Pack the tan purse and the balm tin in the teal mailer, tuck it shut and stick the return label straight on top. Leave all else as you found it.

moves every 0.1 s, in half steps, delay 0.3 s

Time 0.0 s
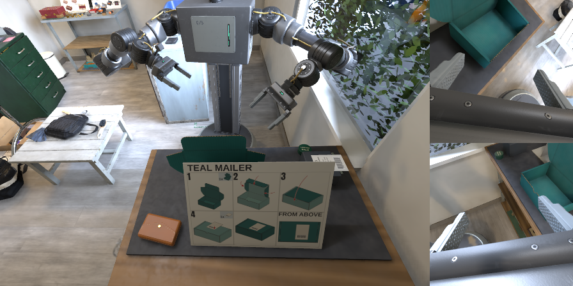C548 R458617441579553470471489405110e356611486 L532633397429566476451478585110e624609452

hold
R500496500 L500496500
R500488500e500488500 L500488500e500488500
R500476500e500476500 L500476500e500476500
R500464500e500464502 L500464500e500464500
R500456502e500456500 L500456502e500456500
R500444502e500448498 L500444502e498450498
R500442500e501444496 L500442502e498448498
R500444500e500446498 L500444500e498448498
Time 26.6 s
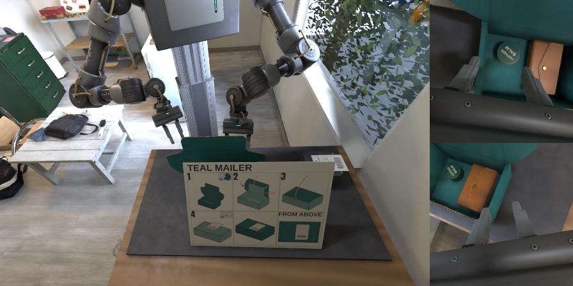C548 R452649384532579447414500448034e361612419 L511656375493588452401499512066e574593435

L565448563485526504500
L560450556487522504500
L547456546489518502500
L528472527
L510488512498504502500
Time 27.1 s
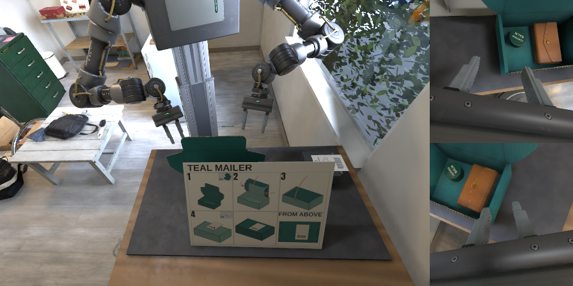C548 R452648384532579447414500448034e361612419 L525644390480581444406499533066e601588457

hold
hold
hold
L500500500 B497500496
B490500484
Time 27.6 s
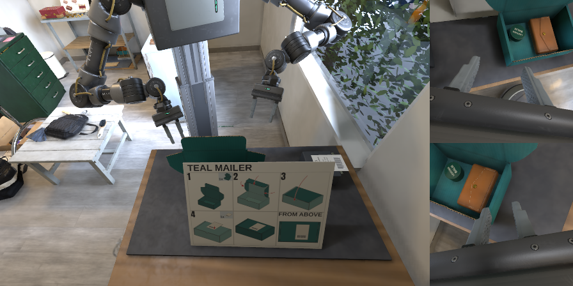C548 R452648384532579447414500448034e361612419 L534637398473577442409500542066e610584468

B479501467
R495498505 B468501449
R493496507 L493496505498502498500 B460502437
R493496507 B456503431
L498498502 B454503427
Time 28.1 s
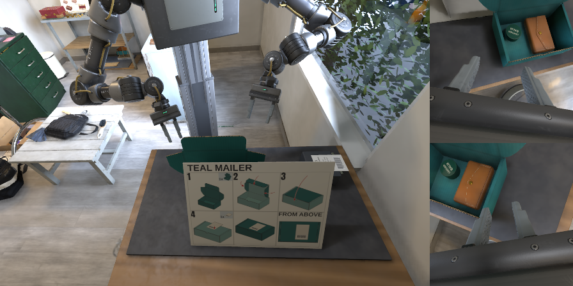C548 R447649388529579446412500452034e357612427 L529638398470577443411499546066e607584466

B456503433
R504498499500502500500 B462502442
B470501455
B481501472
L505502497 B492500489
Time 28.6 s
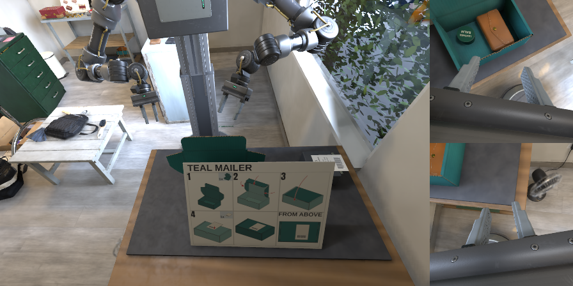C548 R415649417516579441403500474034e338612476 L498637407458577452425501566066e591584454

R503504492
R503504492
hold
R499498504500498500500
L499498504500498500500
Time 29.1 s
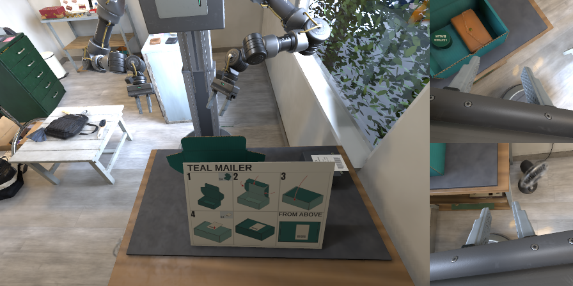C548 R406648431510579439401500484034e335612496 L488637414454577456431501573066e584584451

hold
hold
hold
hold
hold
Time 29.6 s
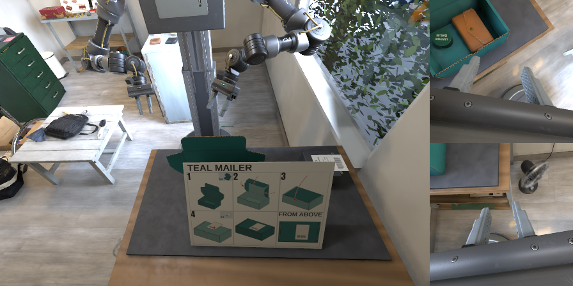C548 R407648430511579439402500483034e334612495 L488637413454577455431500572066e584584452

R500502502 L500502502
R500512500e500514500 L500512500e500514500
R500530498e500530500 L500530498e500530500
R500548500e504548503 L500548500e500546502
R500556500e506556503 L500556500e501552504
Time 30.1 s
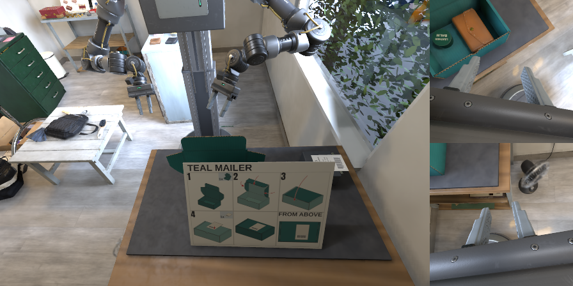C548 R407648430511579440402500483034e335612495 L488637413454577456431500572066e584584452

R500554502e506554503 L500554500e502552502
R500546500e496546497 L500542500e500546498
R500530500e492530497 L500528500e499532496
R500512500e494512497 Le501512496
Re498502500
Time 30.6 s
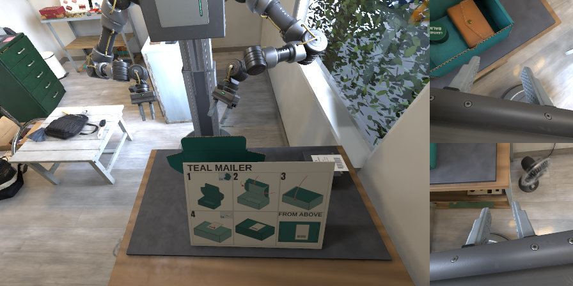C548 R407659430511579440402500483034e335623496 L488648413454577456431500572066e584594452

hold
hold
hold
hold
Re491488478
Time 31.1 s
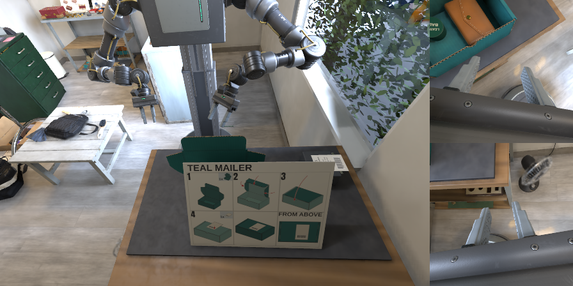C548 R407663430511579440402500483034e334626495 L488652413454577456431500572066e584598451

Re483474457
Re477464442
Re479462440
R500502500e481460440
Re485460443
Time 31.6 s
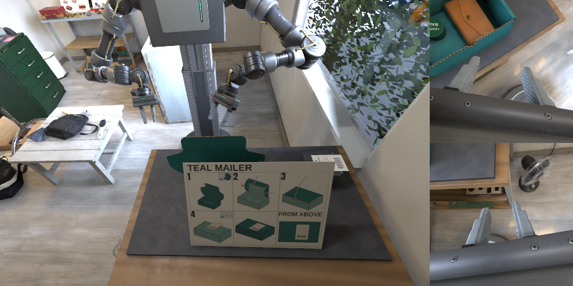C548 R407663430511579439402500483034e333624492 L488652413454577456431500572066e584598452

Re487460441
Re491460442
R503498492500496500500e492450436 L505498495500502500500
R515490472500486498500e494424410 L517492480500506500500
R526480450498476498500e498416409 L530484462500512502500
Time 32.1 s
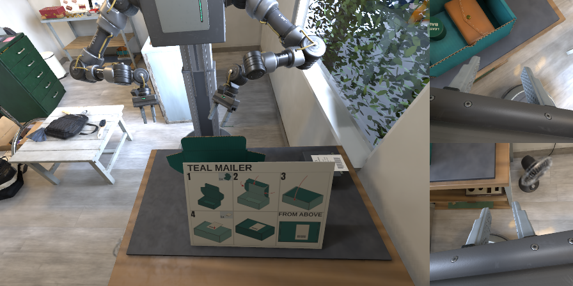C548 R407663430511579439402500483034e329615477 L488652413454577456431500572066e584598452

R536470427498468498500e504430426 L543476446500516502500
R544466418498462498500 L553472438500520502468
R548460413498458498500 L557466434498520502500
R546460414498458498500 L559464436498520502500
R549458411499456496500 L561460437499520504500
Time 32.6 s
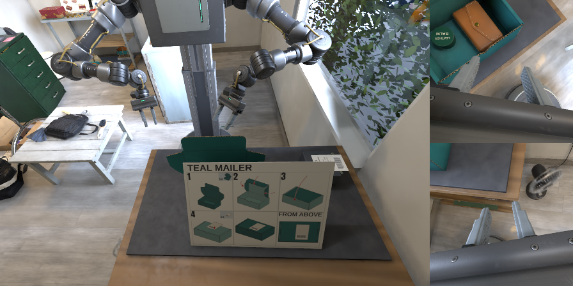C548 R412659421520578440405501469034e328599458 L493649407450576459436500577066e589594453

R548460413499458496500 L558460438500520502500
R546460412496458497500 L558460438500520502500
R546460414496458497500 L559460436500520502500
R544460414497458495500 L559464435500520502500
R546460416497458495500 L555468434498520502500
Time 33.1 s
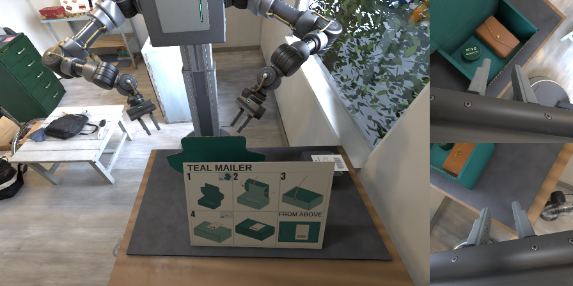C548 R423650400541577450422502438034e332590448 L508640391442575468450499587034e594583453

R546460414496458497500 L554472430498522502500
R546460414496458497500 L554478428500524502500
R544462416498460498500 L549486425500524502500
R541464420498460498500 L542494426500524502500e412444415
R536466429498466498500 L533502432500520502500e395444412
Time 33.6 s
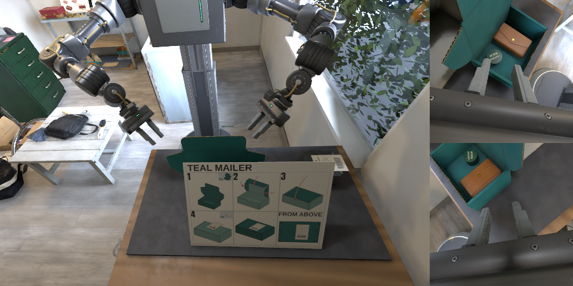C548 R436639376560574468452501412034e343583436 L523631373435573479469500595034e592575447

R530472440498472498500 L528504442500516500500e381452420
R521478455498478498500 L521504457498512500500
R512486476 L512498476496508497500
R503496492
hold
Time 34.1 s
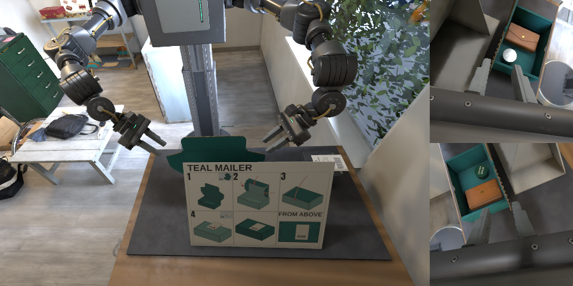C548 R445631358568572487480501402034e364572422 L532630356431571491486499599034e570563427

hold
hold
hold
hold
R498500500 L500502500
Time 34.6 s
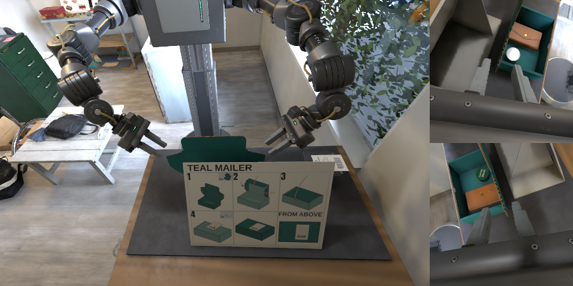C548 R446630357569572489484500401034e370569420 L533630355431572492488500599034e562561423

hold
hold
hold
R514516498 L484516497
R531532497 L468530497e494518499
R543542497500498502500 L458542495e494524501
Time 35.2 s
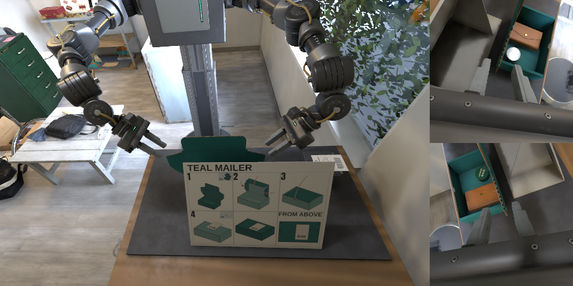C548 R446630356569572489484500401034e370569420 L533630354431572492488500599034e562561423

R539540494 L462538494e498520502
R525524496498500500500 L476526498e498514500
R510510500 L490508500500500500500e498504500
Le500500500
R498500502500500500497 L498496500500500500497
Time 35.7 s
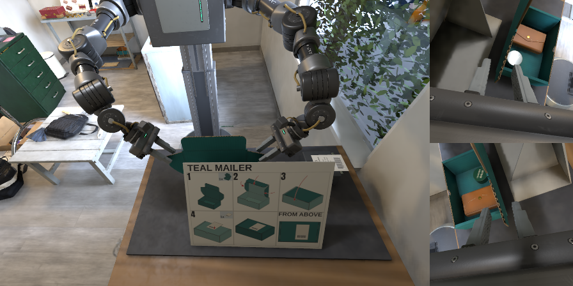C548 R454638355568572489484500401034e378572418 L526638354431572492488500599034e560565423

R498500500500500500497 L500498500500500500497
L500500498500500500497
R502500500500500500497
R500500502500500500497 L500500500500500500497
R500500502500500500497
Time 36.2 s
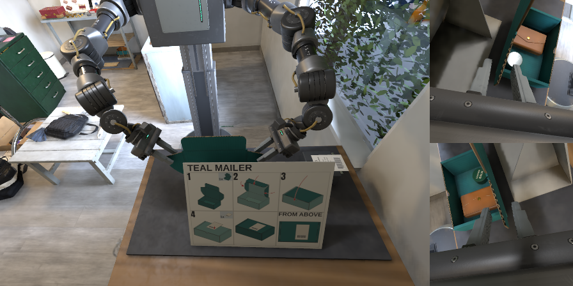C548 R454638355569572489484500401031e379573419 L525638353431572492488500599029e560566423

R498498500500500500497 L500500502500500500497
R500500500500500500497
R500500500500500500497 L500500500500500500497
R500500500500500500497
R500498500500500500497 L500498500500500500497
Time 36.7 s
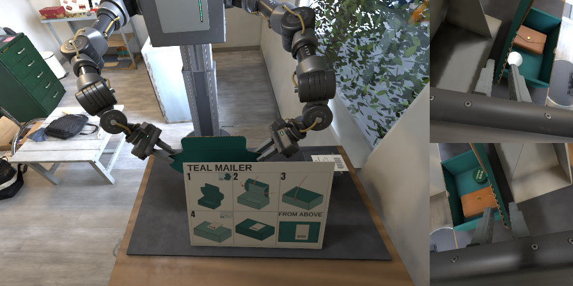C548 R454638355569572489484500401024e379573419 L525638353431572492488500599023e560566423

R500498500500500500497
R500500502500500500497 L500500502500500500497
R500500500500500500497
R500500500500500500497 L500500500500500500497
R500500500500500500497
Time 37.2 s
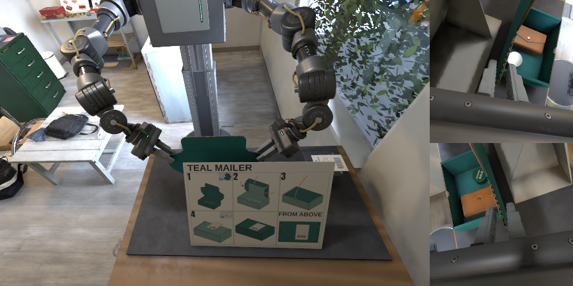C548 R454638355569572489484500401016e379573418 L525638353431572492488500599014e560566423

R500500502500500500497 L500498500500500500497
hold
R500498500500500500497 L500500500500500500497
hold
R500500500500500500497 L500500500
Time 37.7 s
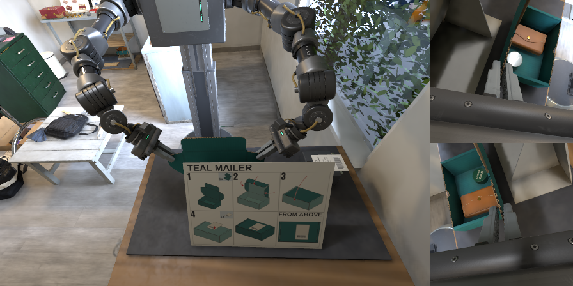C548 R454638355569572489484500401010e379573418 L525638353431572492488500599006e560566423

hold
hold
L500500500500500500506
hold
R500500500500500500506
hold
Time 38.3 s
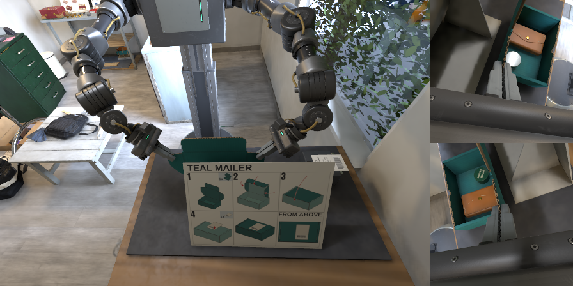C548 R454638355569572489484500401002e380573418 L525638354431572492489500599002e560566423

hold
hold
hold
hold
hold
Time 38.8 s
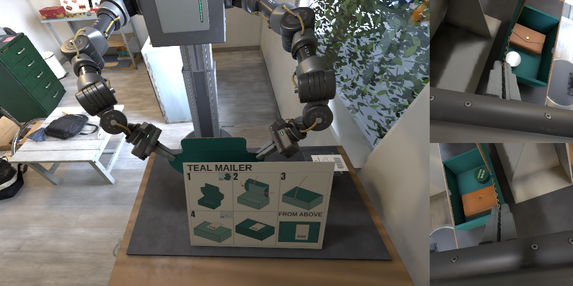C548 R454638355569572489484500401002e380573418 L525638354431572492489500599002e559566422

hold
R500498500 L500498500
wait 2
R503500507498514500500 L499500508500486500500
R504500513498528502500 L496500514500472500500
R505500517498538500500 L495500517500462500500
R507500517500540500500 L495500517500460500500
R510500516500542500500 L493500517498460500500
R509500518498542500500 L493500517498460500500
R509500518498540502500 L491500519498458500500
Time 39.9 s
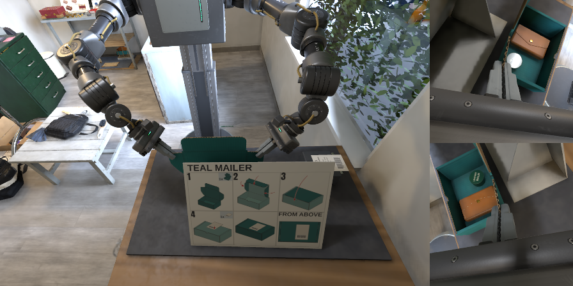C548 R454638357566572478470499405002e372577421 L525638355434572482474500596002e573569430

R511502518498540502500 L491500519496458499500
R511504518498542502500 L491502519496460499500
R511504520496542501500 L489504518496460501500
R511504518498540502500 L487504516498460502500
R511506518498540502500 L487506516498460500500e508512513
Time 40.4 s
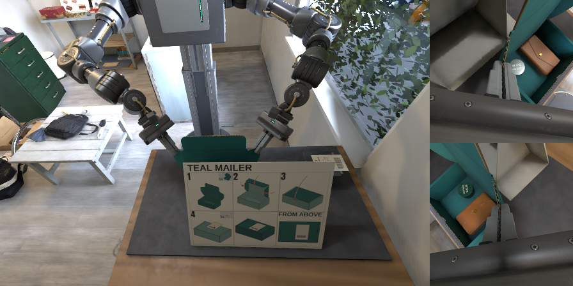C548 R456638360555572458441498419002e366584425 L524638359444573460444502583002e588577444

R513506518498540502500 L489506517498462500500
R513508518498540502500 L487508518498460500500
R513510518498540500500 L487508518498460502500
R513512518498538498506 L487510518498460502500
R513514520498540498500 L487512518499460504500
